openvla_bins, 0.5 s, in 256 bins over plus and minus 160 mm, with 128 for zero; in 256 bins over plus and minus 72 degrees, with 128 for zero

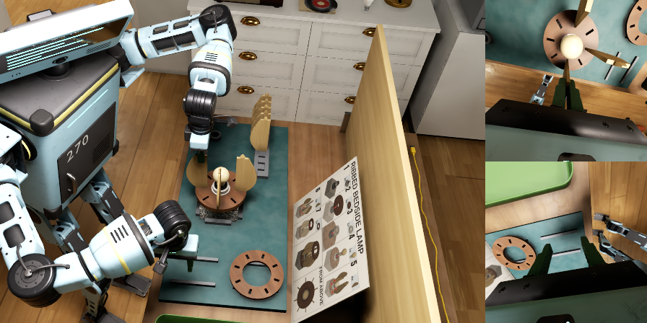R -170 272 1256, -4 66 75, -100 -8 1, 56. L -119 -12 1399, -6 67 74, -7 74 -67, 5. Base. Camera 1282, 5 -67 -74

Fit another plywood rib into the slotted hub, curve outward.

128 128 128 128 128 128 129 128 128 128 128 128 128 40 128 128 128
